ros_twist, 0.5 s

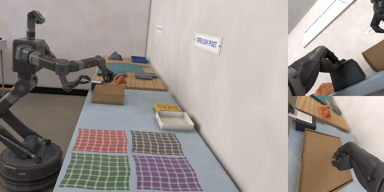R 617 -66 157, 5 7 -100, 57 81 9, 5, tips 15 37 124, 21 57 126, 4 56 125, -13 57 122, -28 59 109. L 455 235 79, 99 -1 -11, -11 0 -99, 0, tips 15 -42 124, 20 -53 125, 4 -54 125, -13 -52 122, -28 -51 109. Base. Camera 666 -2190 674, 12 95 -28, 99 -10 10

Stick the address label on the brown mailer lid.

right_twist: {linear: {x: 0.000, y: 0.000, z: 0.000}, angular: {x: 0.00, y: 0.00, z: 0.00}}
right_gripper: {position: 0.005}
right_thumb: {thumb_x: 0.000, thumb_y: 0.000, thumb_z: 0.000}
right_index: {index_x: 0.000, index_y: 0.000, index_z: 0.000}
right_middle: {middle_x: 0.000, middle_y: 0.000, middle_z: 0.000}
right_ring: {ring_x: 0.000, ring_y: 0.000, ring_z: 0.000}
right_little: {little_x: 0.000, little_y: 0.000, little_z: 0.000}
left_twist: {linear: {x: 0.004, y: 0.000, z: 0.028}, angular: {x: 0.00, y: 0.18, z: 0.00}}
left_gripper: {position: 0.000}
left_thumb: {thumb_x: 0.000, thumb_y: 0.000, thumb_z: 0.000}
left_index: {index_x: 0.000, index_y: 0.000, index_z: 0.000}
left_middle: {middle_x: 0.000, middle_y: 0.000, middle_z: 0.000}
left_ring: {ring_x: 0.000, ring_y: 0.000, ring_z: 0.000}
left_little: {little_x: 0.000, little_y: 0.000, little_z: 0.000}
cmd_vel: {linear: {x: 0.000, y: 0.000}, angular: {z: 0.000}}
